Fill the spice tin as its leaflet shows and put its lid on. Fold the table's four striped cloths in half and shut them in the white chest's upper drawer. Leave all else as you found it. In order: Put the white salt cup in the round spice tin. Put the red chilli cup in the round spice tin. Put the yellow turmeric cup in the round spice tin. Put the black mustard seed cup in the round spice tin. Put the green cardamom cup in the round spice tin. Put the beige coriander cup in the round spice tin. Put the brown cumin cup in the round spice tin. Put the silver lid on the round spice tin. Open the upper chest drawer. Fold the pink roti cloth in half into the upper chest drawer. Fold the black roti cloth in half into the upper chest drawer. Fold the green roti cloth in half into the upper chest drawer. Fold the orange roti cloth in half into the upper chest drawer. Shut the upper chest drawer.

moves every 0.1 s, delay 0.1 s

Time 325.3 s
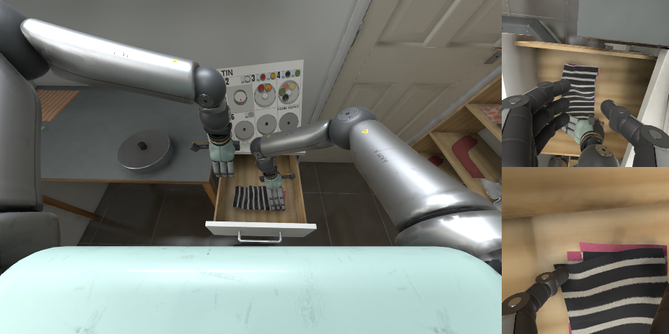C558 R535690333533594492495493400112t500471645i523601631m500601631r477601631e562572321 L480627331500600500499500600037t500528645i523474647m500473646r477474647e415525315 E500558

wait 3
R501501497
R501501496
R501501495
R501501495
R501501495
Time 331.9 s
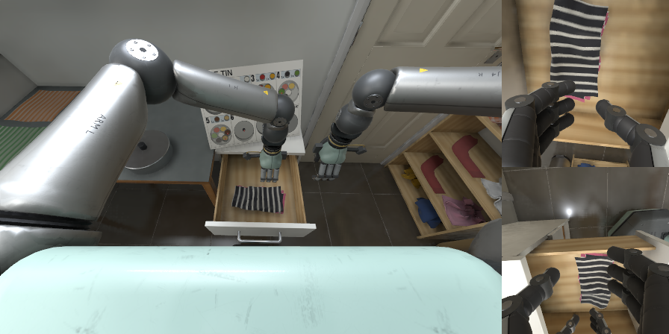C558 R568627327500600500501500400045t500466644i523529646m500529646r477528646e625531292 L524649335499600494502506600025t500522645i523480646m500479646r477480646e459542322 E500558

R521489497t500501500i500503500m500503500r500504500 L525521501499500499500
R514492497i500506501m500506501r500506501 L520523502
R506495498r500503500 L513527501
R502497499 L510530501500500500500
L509532502e518531491
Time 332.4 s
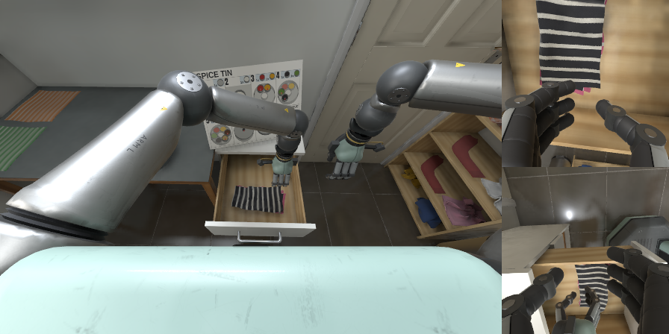C558 R574625327500600500501500400052t500464644i523534647m500534647r477534647e630531286 L533663336500600493502507600025t500522645i523480646m500479646r477480646e472554318 E500558

L509532502e517538490
L508531501e513535487
L506528500
L503522500
L502517499
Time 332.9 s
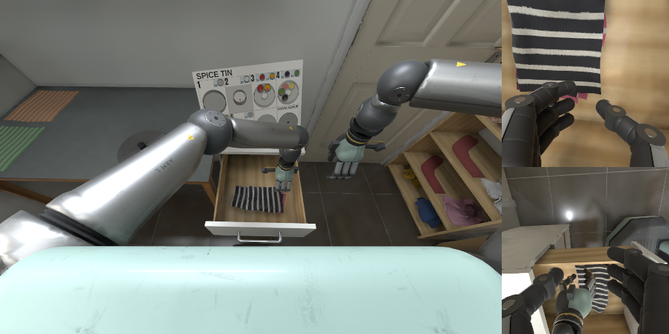C558 R574625327500600500501500400052t500464644i523534647m500534647r477534647e630531286 L537679337500600492502508600025t500522645i523480646m500479646r477480646e480569312 E500558

L500514500
L500510499
L499505499e501510495
L499501499
L498500499
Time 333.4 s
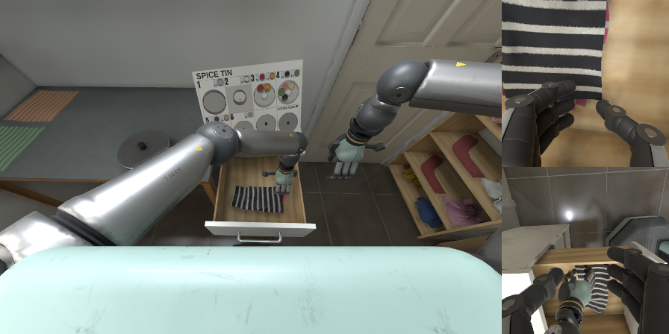C558 R574625327500600500501500400052t500464644i523534647m500534647r477534647e630531286 L537684337500600493502507600025t500522645i523480646m500479646r477480646e482574310 E500558

hold
hold
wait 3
R498499499 L498498499
hold
hold
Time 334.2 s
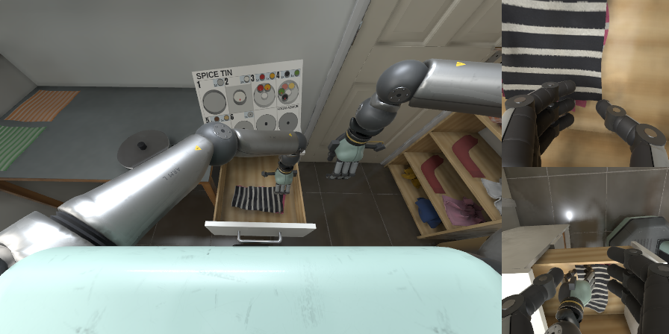C558 R573625327500600500501500400052t500464644i523534647m500534647r477534647e629531287 L537683337500600493502507600025t500522645i523480646m500479646r477480646e481574310 E500558

hold
L499501499
L498503498
L497505498
L497506498
L497506498
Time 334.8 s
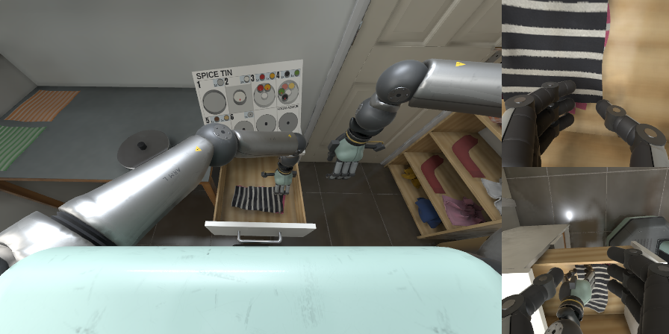C558 R573625327500600500501500400052t500464644i523534647m500534647r477534647e629531287 L536686337500600493502507600025t500522645i523480646m500479646r477480646e481575310 E500558

L498506498
L498505498
L499503498
L499502499
L499501499
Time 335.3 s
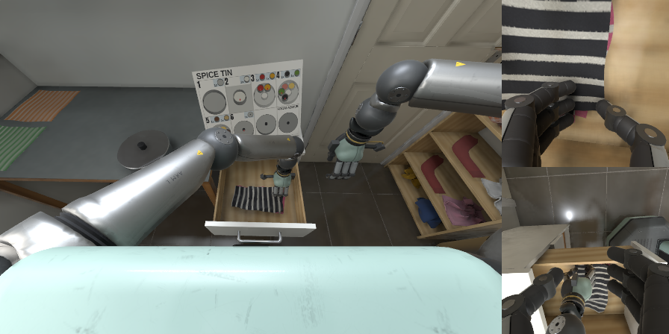C558 R573625327500600500501500400052t500464644i523534647m500534647r477534647e629531287 L536689337500600493502507600025t500522645i523480646m500479646r477480646e482577309 E500558

hold
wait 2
L499500499499500500500
Lt500501501
hold
Lt500502501
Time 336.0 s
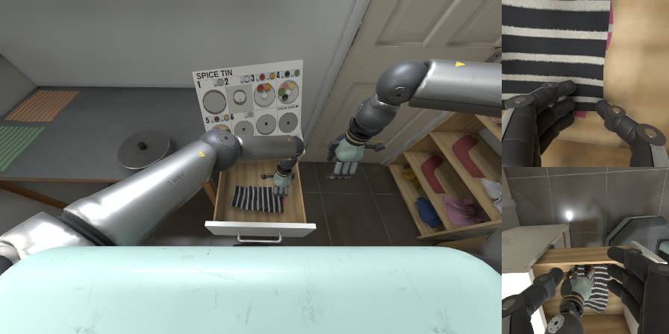C558 R573625327500600500501500400052t500464644i523534647m500534647r477534647e630531287 L536689337500600492502508600024t500521645i523480646m500479646r477480646e482577309 E500558

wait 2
Lt500498500i500503500m500502500r500503500
Lt500496500i500505500m500506500r500505500
hold
Lt500496500i500505500r500505500
Lt500496500i500505500m500504500r500505500
Lm500504500
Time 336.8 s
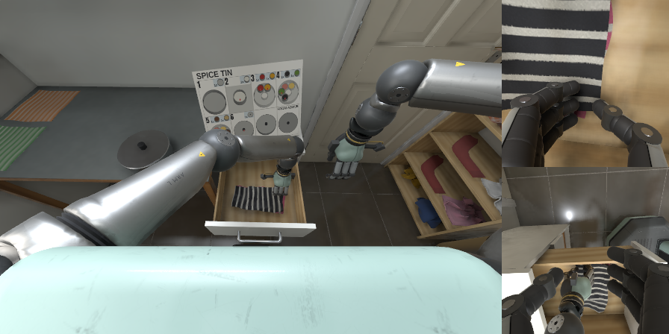C558 R573625327500600500501500400052t500464644i523534647m500534647r477534647e629531287 L536689337500600492502508600013t500516644i523486647m500486646r477487647e482578308 E500558

Lt500496500i500503500r500503500
Lt500498500m500501500
Lt500495498i500503499m500502499r500503499
Lt500495498i500504499m500502499r500503499
Lr500503499
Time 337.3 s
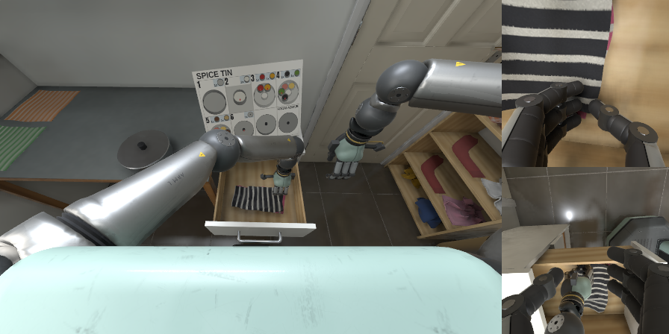C558 R573625327500600500501500400052t500464644i523534647m500534647r477534647e629531287 L536689337500600492502508600005t500511643i523490646m500489646r477490646e482578308 E500558

hold
Lm500501500
Lr500501500
Lt500499500m500501500
hold
Li500501500m500501500r500501500
Lt500497501i500497501m500504499r500497501
Lm500504498
Lm500504498
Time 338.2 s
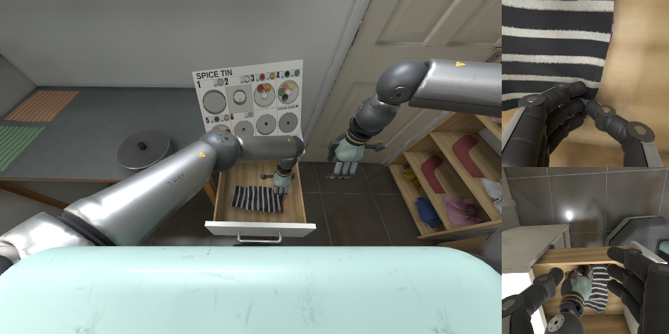C558 R573625327500600500501500400052t500464644i523534647m500534647r477534647e629531287 L536689337500600492502508600000t500508643i523490646m500491645r477490646e482578308 E500558

Lm500504498
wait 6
L499499498m500506498
hold
L499497498
L499494497501500499500
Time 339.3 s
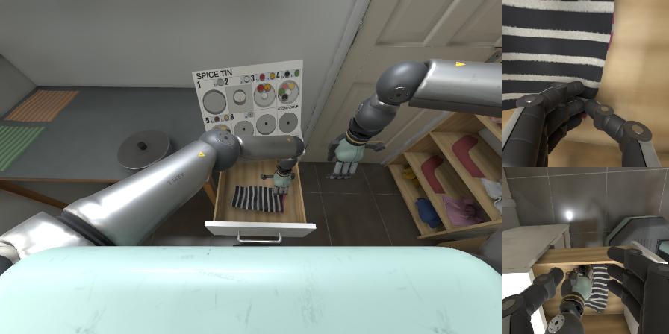C558 R573625327500600500501500400052t500464644i523534647m500534647r477534647e629531287 L536688336500600492502508600000t500508644i523489647m500493645r477489646e482577309 E500558

L499493497
L498493497501500500500
L499493497
L499493497502500500500
L499494497
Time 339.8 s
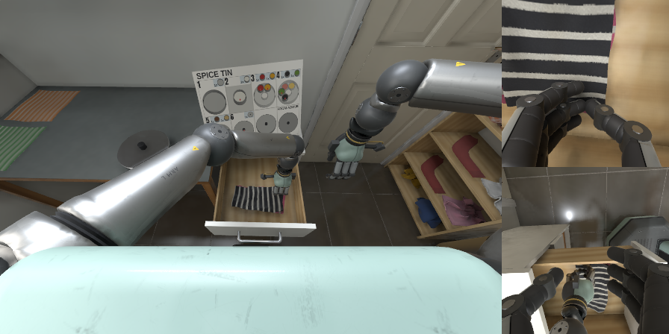C558 R573625327500600500501500400052t500464644i523534647m500534647r477534647e629531287 L536685335500600494502506600000t500508644i523489647m500494644r477489646e478575311 E500558

L499494498
hold
L499497498
hold
L499499499501500500500
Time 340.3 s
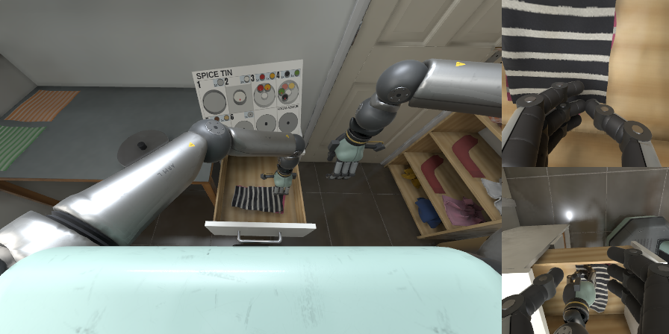C558 R573625327500600500501500400052t500464644i523534647m500534647r477534647e629531286 L536684335500600495502505600000t500508644i523489647m500494644r477489646e477574312 E500558

hold
hold
Lt500505501m500495502
Lt500508501i500496500m500491502r500496500
L499500499t500511501i500493500m500489502r500492500
L499501498t500512500i500490500m500488501r500490500
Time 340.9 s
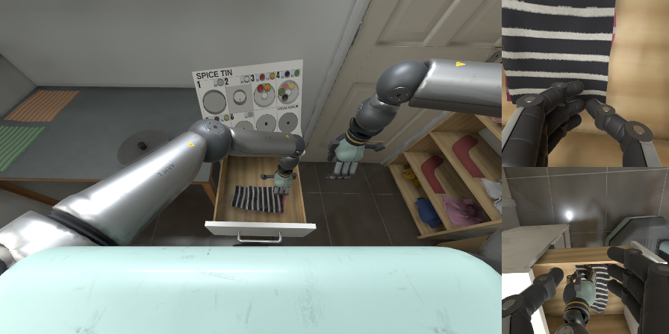C558 R573625327500600500501500400052t500464644i523534647m500534647r477534647e629531286 L536684335500600496502504600010t500514645i523486647m500487646r477486646e477574312 E500558

L499501498501500500500t500513500i500489500m500488500r500488500
L499501498t500513500i500488500m500488500r500488500
L499501498501500500500r500492500
Li500495500
L499501498
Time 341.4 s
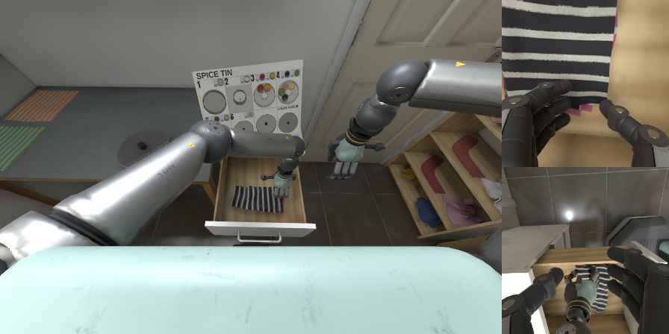C558 R573625327500600500501500400052t500464644i523534647m500534647r477534647e629531286 L536685334500600497502503600038t500529645i523473647m500473647r477473647e477574312 E500558

L499501498501500500500
L499501498
hold
L499501499
L499502499501500500500
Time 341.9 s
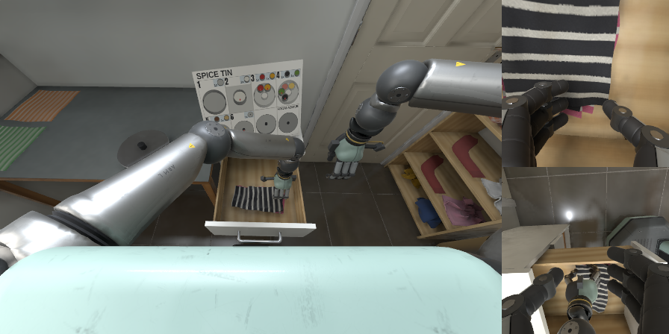C558 R573625327500600500501500400052t500464644i523534647m500534647r477534647e629531287 L535686334500600498502502600041t500530645i523472647m500472647r477472647e477575312 E500558

L500503499
L500504499
L499504499
L499504499
L499503499
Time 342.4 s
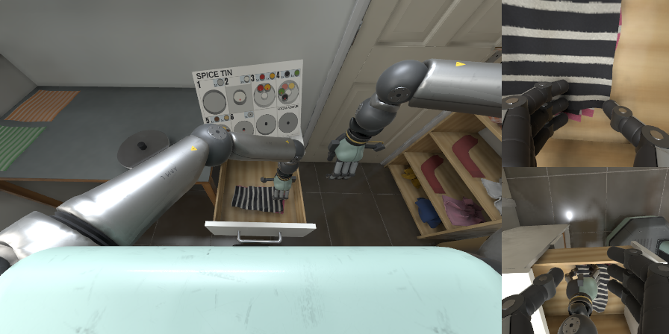C558 R573625327500600500501500400052t500464644i523534647m500534647r477534647e629531287 L535688334500600499502501600041t500530645i523472647m500472647r477472647e478576311 E500558

L499503499
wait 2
Lr500499500
Lt500497499i500502500m500501500r500501500
L499501499t500494499i500505500m500505500r500505500
L499501498499500499500t500491500i500508500m500508500r500509500
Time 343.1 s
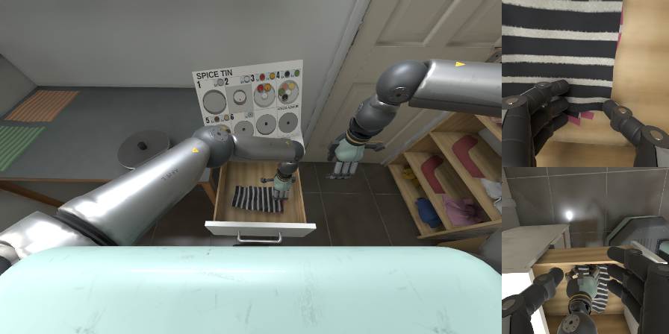C558 R573625327500600500501500400052t500464644i523534647m500534647r477534647e630531287 L536689334500600498502502600038t500528645i523473647m500473646r477473646e479577311 E500558

L499501498t500489500i500511500m500511500r500511500
L499501498t500489500i500512500m500511500r500512500
L499501498499500500500i500508500r500507500
Lt500496499i500502500m500501500r500501500
L499501498t500493498i500503499m500503499r500503499
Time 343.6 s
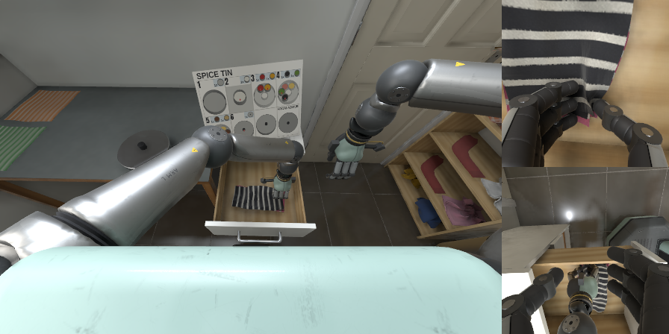C558 R573625327500600500501500400052t500464644i523534647m500534647r477534647e630531287 L536689333500600496502504600015t500517645i523484647m500484646r477485646e479577311 E500558

L499501498499500500500i500504499
L499501498
L498501498
L498500498500500500500t500497499r500502500
L498500498499500500500m500501500
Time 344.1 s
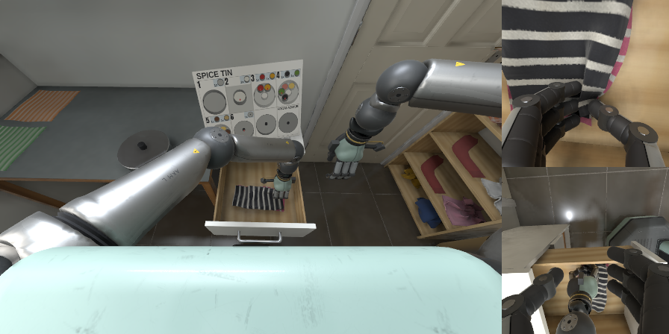C558 R573625327500600500501500400052t500464644i523534647m500534647r477534647e629531287 L536689333500600495502505600008t500512643i523487646m500487645r477488645e479577310 E500558

L499501498
L499501498499500500500i500501500
Lm500501501
Lt500498500i500501500
Lm500501500r500501500
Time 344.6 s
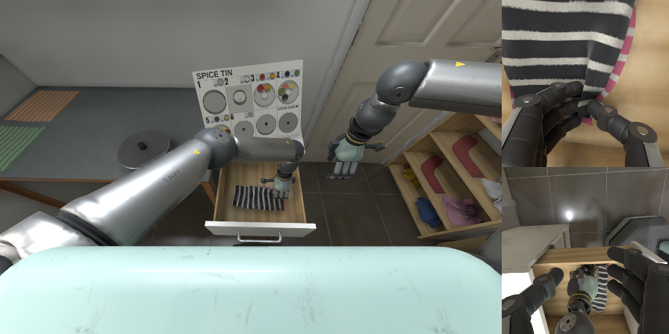C558 R573625327500600500501500400052t500464644i523534647m500534647r477534647e630531287 L536689332500600493502507600006t500511644i523489646m500488645r477489646e479578310 E500558

Li500501500
Lt500497501m500504499r500500501
hold
Lt500497500i500501501m500503499
Lt500496499m500504499
Li500500501
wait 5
L498500497m500509497
L498499497
L499497498
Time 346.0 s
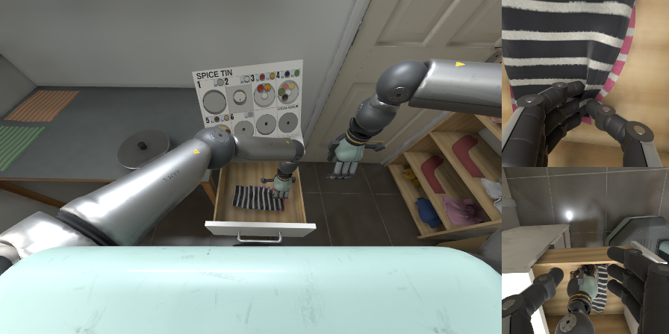C558 R573625327500600500501500400052t500464644i523534647m500534647r477534647e629531287 L536689332500600493502507600002t500510644i523489647m500491645r477489646e479577310 E500558

L499494498501500500500m500506498
L499492498
L499492498
L499492498501500500500
L499491498
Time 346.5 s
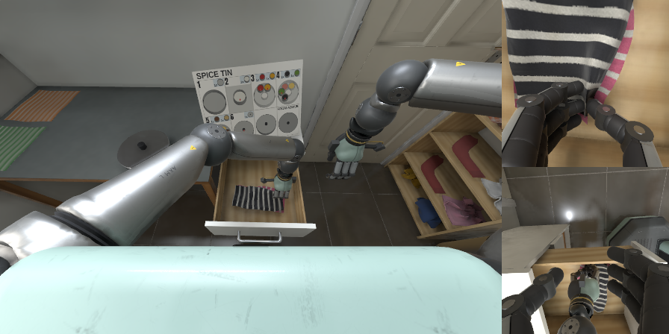C558 R573625327500600500501500400052t500464644i523534647m500534647r477534647e629531287 L536686331500600494502506600000t500510644i523489647m500492645r477489647e477575312 E500558

L499491498
L499493499501500500500
L499495498
L499496499
hold
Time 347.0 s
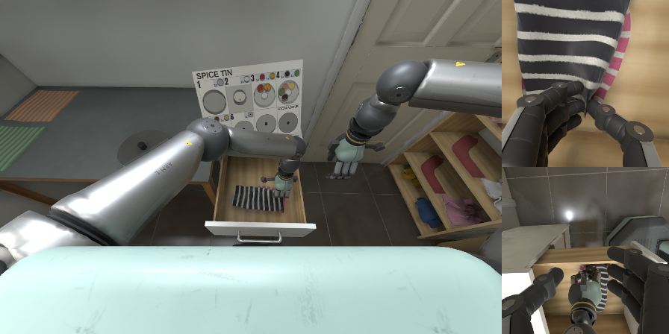C558 R573625327500600500501500400052t500464644i523534647m500534647r477534647e630531287 L536683331500600495502505600000t500510644i523489647m500492645r477489647e476573313 E500558

hold
hold
hold
L499499498
L499499497
L500498495501500499500
